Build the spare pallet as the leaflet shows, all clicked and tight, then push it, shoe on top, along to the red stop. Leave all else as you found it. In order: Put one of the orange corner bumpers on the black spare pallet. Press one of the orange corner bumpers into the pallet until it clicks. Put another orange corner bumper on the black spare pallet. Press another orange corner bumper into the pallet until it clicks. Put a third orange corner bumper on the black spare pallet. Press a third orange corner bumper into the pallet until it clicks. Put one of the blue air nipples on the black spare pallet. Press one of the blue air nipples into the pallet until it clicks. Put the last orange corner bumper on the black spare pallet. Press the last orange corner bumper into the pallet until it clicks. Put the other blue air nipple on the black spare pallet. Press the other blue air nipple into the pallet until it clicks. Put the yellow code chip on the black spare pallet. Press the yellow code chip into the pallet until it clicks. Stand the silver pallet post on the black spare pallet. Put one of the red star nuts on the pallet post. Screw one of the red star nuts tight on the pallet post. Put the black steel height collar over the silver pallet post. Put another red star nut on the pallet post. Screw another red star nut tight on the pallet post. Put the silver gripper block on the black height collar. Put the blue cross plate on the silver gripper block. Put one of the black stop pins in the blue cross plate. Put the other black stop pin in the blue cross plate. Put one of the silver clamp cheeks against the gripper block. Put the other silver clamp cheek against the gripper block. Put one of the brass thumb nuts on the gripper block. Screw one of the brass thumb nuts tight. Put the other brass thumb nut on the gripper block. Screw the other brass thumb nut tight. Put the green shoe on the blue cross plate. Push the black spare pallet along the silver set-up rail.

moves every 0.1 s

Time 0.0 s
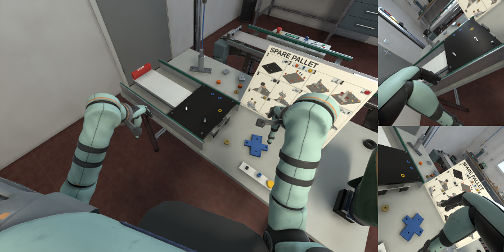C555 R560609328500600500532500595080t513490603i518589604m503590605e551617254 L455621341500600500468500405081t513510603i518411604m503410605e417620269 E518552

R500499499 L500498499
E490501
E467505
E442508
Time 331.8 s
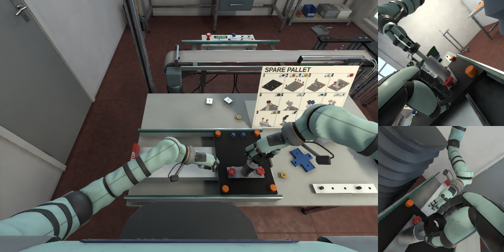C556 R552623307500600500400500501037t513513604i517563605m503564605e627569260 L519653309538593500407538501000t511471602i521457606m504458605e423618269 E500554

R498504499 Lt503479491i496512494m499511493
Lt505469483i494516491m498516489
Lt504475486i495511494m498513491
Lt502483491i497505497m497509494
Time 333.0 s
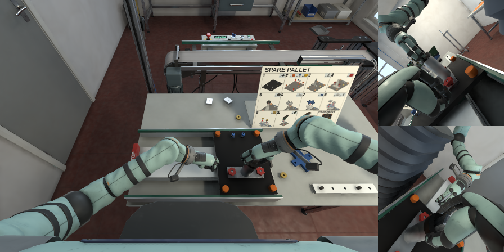C556 R552634307500600500400500501038t513513605i517563605m504564605e625576259 L519653309538593500407538501000t512465600i520462604m502462603e423618269 E500554

R499501499t500499500i500501500m500501500 Lt505471483i495514492m500514490
Lt503481489i496509495m500509494
Rt500499500i500502500m500502500 Lt501490495i499506497m499506496
Rt500498500i500502500m500502500 Lt500497498i500503499m499503499
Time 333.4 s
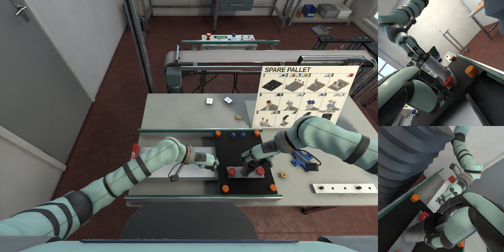C556 R552635307500600500400500501041t513511605i518565605m504566605e625576259 L519653309538593500407538501000t514461599i521462604m506463602e423618269 E500554

Rt500496500i500504500m500504500 Lt497505501i501499501m498498502
Rt500492500i500509500m500508500 Lt496510502i501495502m498496503
Rt500494500
hold
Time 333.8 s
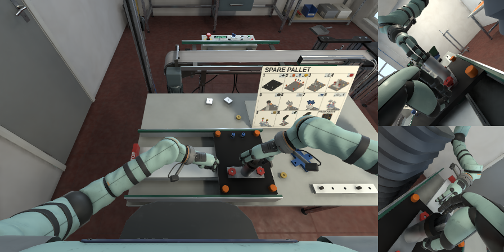C556 R552635307500600500400500501056t513505605i518573605m504573605e625576259 L519653309538593500407538501000t511468601i522458606m504459605e423618269 E500554

Rt500499500 Lt498502501i499501500
Lt501486495i497508497m500507496
Lt504473487i495514493m499513491
Lt505471484i494515492m499515490
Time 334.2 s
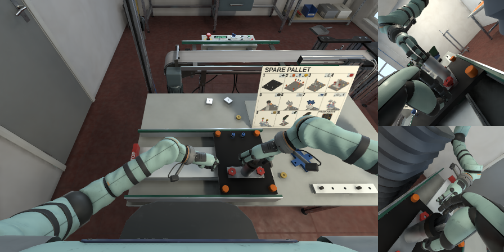C556 R552635307500600500400500501057t513504605i518574605m504574605e625576259 L519653309538593500407538501000t511463600i518463603m504461604e423618269 E500554

Lt503479489i497510495m499512492
R499498499 Lt502486493i500506497m498508495
R499489499 L491496505500499501500t501494497i501501500m498504498
R499477501500501500500 L481492513500497503500t500502499i502497501m497500500
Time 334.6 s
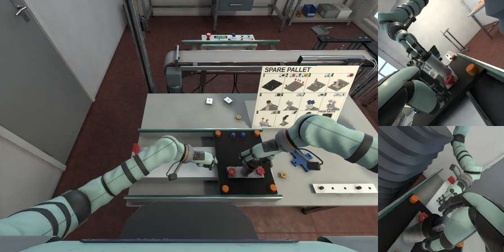C556 R552631307500600500400500501057t513504605i518574605m504574605e625575259 L517652311537593501407537500000t512463600i520463604m506460605e422618269 E500554

R502470513500506500500 L470490522499493505500t498508501i502494502m497498501
R505469529500512500500 L460490529499489507500
R508480544500517500500 L455491533499486510500m500498501e478490506
R511495555500521500500 L454492534498484511500t501501501i501497501m501500500e481489507
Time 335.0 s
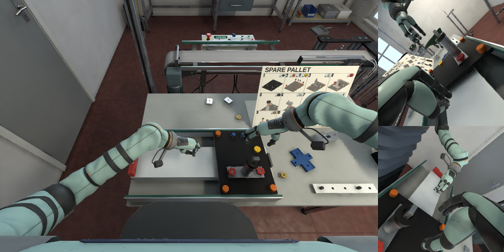C556 R555622323500600500402500522057t513504605i518574605m504574605e626569264 L499649325524597504405524482000t510470601i520462604m504458606e413614272 E500554

R512508558500522500500 L455493535497484512500t503485495i498504498m500508496e482487510
R511517556501521500500 L455494534497484512500t505472487i496511495m499514491
R510521546501516500500 L455496534496485511500t505471484i496512493m499515490
R507521531501511499500 L456497534496486509500t504481491i498507496m500509494
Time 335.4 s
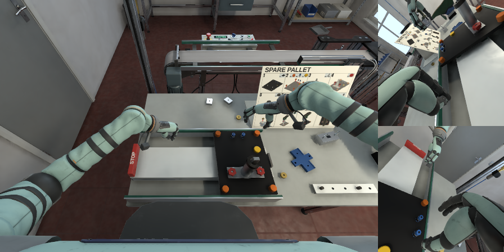C556 R560630345499600499412500547057t513504605i518574605m504574605e619576273 L478647341506600502409507458000t511463600i517464603m505461604e405607277 E500554

R503515517502506499500 L463502527497490507500t502489494i501504498m499506496
L472506519499494505500t501497498i503499501m498502499
L484505511500496503500t501505501i505495502m499499501
Lt500508502i502494502m501498502
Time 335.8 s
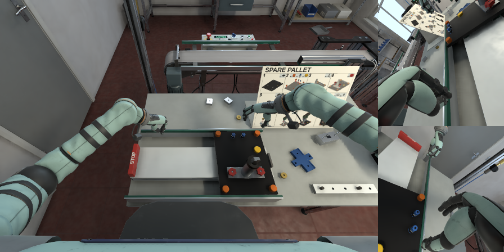C556 R561632348499600500413500550057t513504605i518574605m504574605e617579275 L468649348500600500413500450000t511463600i520462604m503460605e403604280 E500554

R500499499 L499499499m501498501
Lt499503501i500499501m501500500
Lt502486494i497508497m500507495
Lt504473486i495515492m499514490 B499497500
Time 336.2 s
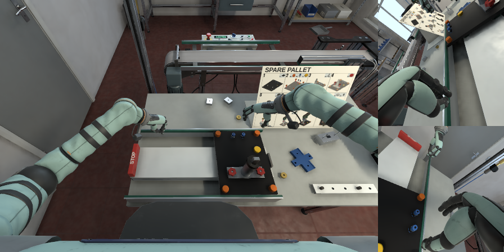C556 R561633348500600500413500550057t513504605i518574605m504574605e617579275 L468650348500600500413500450000t511465600i520462604m503460604e403604280 E500554

Lt505471483i494516491m499515489 B497488500
Lt503479489i497510495m499511493 B495477500
Lt502487493i500506498m498508496 B493466500
Lt500494496i501502499m498504498 B491456500
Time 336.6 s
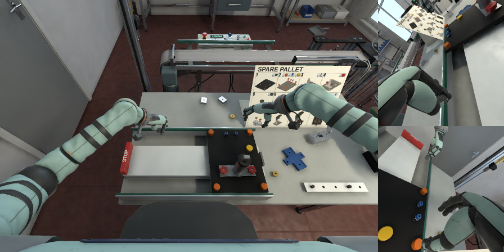C556 R562632348500600500413500550057t513504605i518574605m504574605e617579275 L469650348501600500413501450000t512463600i520464603m506461604e403604281 E500554

Lt499502499i502498500m497500500 B489449500
Lt498507501i502494502m498497502 B488443500
Lm500497502 B487439500
B486438500
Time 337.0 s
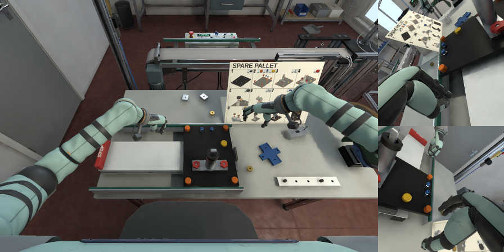C556 R561633348500600500413500550057t513504605i518574605m504574605e613579276 L468650348500600500413500450000t510469601i521461604m504458606e399604281 E500554

Lt501501501i501497501m500501500 B486438500
Lt503485495i498505498m499508495 B487440500
Lt505473487i496511494m499514490 B488445500
Lt505472484i495512493m500514490 B490451500
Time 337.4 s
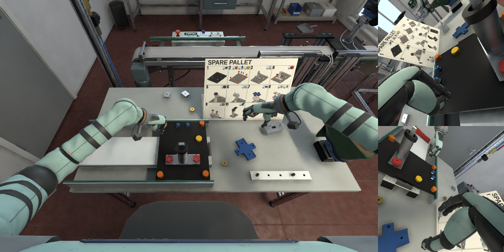C556 R560633348499600500413499550057t513504605i518574605m504574605e613579276 L467649349500600500413500450000t512461599i518462604m503462603e399604282 E500554

Lt503484492i498508496m501508495 B491458500
Lt501492496i501506498m499505497 B493468500
Lt500499499i503502500m499501500 B496479500
Lt499506501i507500500m500497502 B498490500
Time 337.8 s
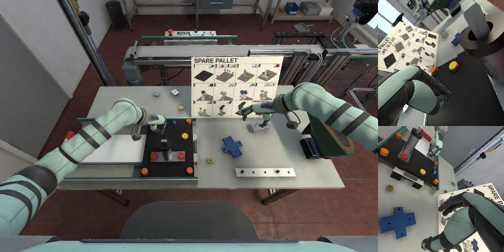C556 R560633348499600500413499550057t513504605i518574605m504574605e614579276 L466649349500600500413500450000t512462599i520461605m503462603e400604281 E500554

Lt499509502i502497501m502496503
Lm501497502
hold
Lt501494498i499503499m500504497
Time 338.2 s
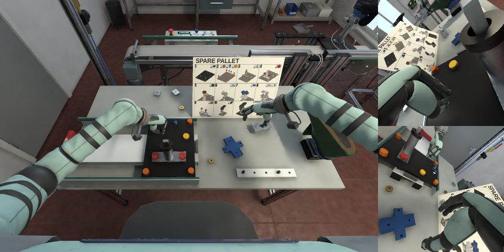C556 R561632348500600500413500550057t513504605i518574605m504574605e618579275 L468650348500600500413500450000t511470601i522458606m504459606e404604280 E500554

Lt503479491i496511495m499511493
Lt505469483i494516491m499515489
Lt503478488i495510494m498512492
Lt501486493i498504498m498508495
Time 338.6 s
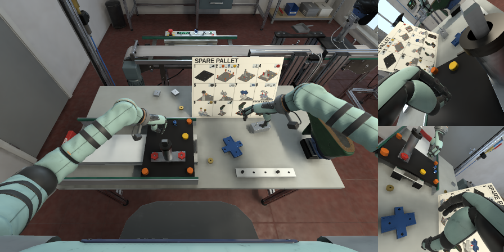C556 R561633348499600500413499550057t513504605i518574605m504574605e616579275 L468649348500600500413500450000t512463600i519463603m506461604e402604281 E500554

Lt500494497i500501500m498504498
Lt499501500i501498501m498500500
R500498503501501500500 Lt499507502i501495502m499498502
R503496516504505500500e493510504 Lt499507502
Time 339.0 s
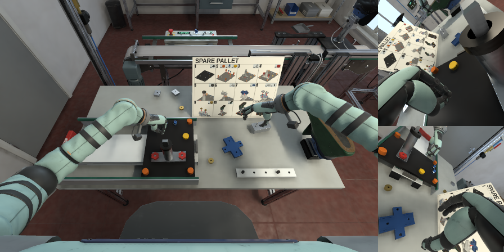C556 R561632350500600502414499552057t513504605i518574605m504574605e617579275 L468649348500600500413500450000t512466601i521459605m504459605e403604281 E500554

R508493535508511500500e484522506
R517494550511519500500e474532507 Lt501494498i498504498m500504497
R528501553510527500500e466538506 Lt503479491i496512495m499511493
R539515542505532501500e461541504 Lt505470483i494516491m499516488
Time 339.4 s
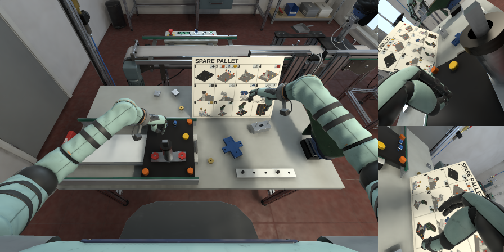C556 R571633371501599514435490576057t513504605i518574605m504574605e606592278 L468650348500600500413500450000t513463600i521463604m506461604e403604280 E500554

R544533524498534502500e458540500 Lt503477488i495510495m498512492
R539546505493532502500e459534497 Lt501485492i497505497m497508495
R527548491491526502500e466526495 Lt500493497i500502500m498504498
R515537487493517501500e476516495 Lt499501499i501499500m498500500
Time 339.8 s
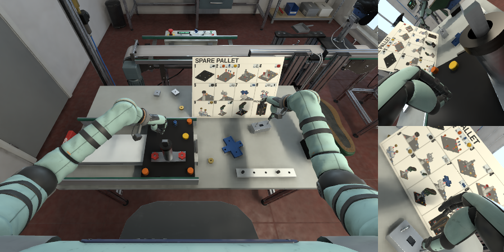C556 R586652373499600502472498596057t513504605i518574605m504574605e590606278 L468649348500600500413500450000t513463600i521462604m505461604e403604280 E500554

R506519491496509500500e487508497 Lt498507501i501496501m498497501
Li501496501
Li501497501m500498501
Lt501496499i499503500m500503499
